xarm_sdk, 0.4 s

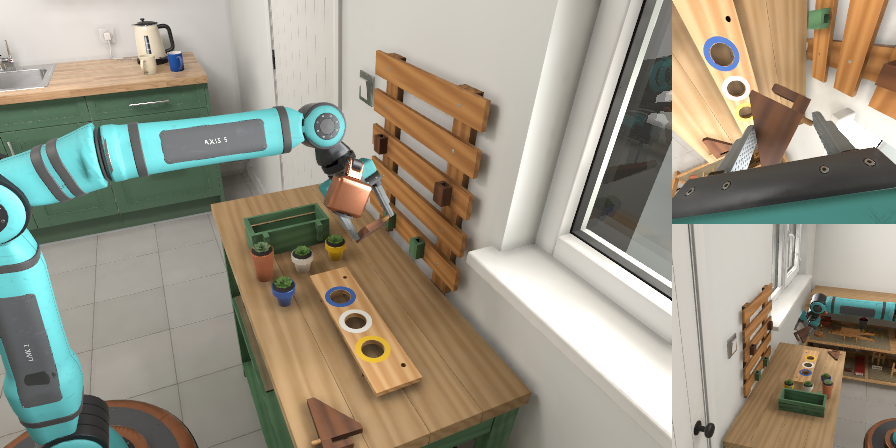R 697 -245 257, 29 -38 -88, 92 -13 36, 76. Base. Camera 154 -843 767, 51 67 -54, 80 -61 0
arm.set_servo_cartesian([696.6, -244.8, 256.7, 157.7, 18.0, 74.6])
arm.set_gripper_position(589)
base.move(0.0, 0.0, 0.0)

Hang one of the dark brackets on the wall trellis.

arm.set_servo_cartesian([754.0, -244.2, 312.4, 142.6, 28.4, 56.4])
arm.set_gripper_position(512)
base.move(0.1, -0.2, 0.0)
